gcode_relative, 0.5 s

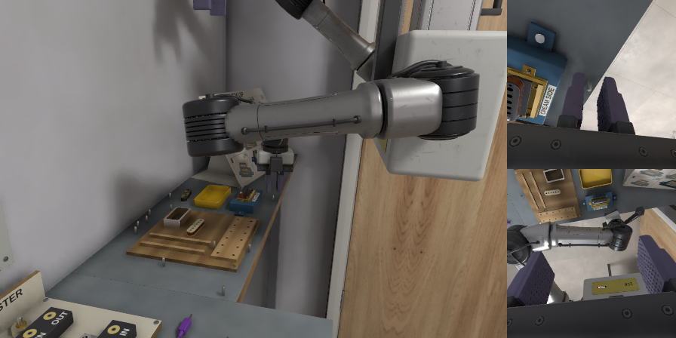R 500 30 487, 0 0 -100, 0 -100 0, 94. L 345 -36 42, 0 0 -100, -97 -25 0, 18. Base. Camera 211 849 381, 20 -93 -31, -97 -22 3

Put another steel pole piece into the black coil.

T2 G91 G1 X-0.1 Y-0.2 Z-9.2
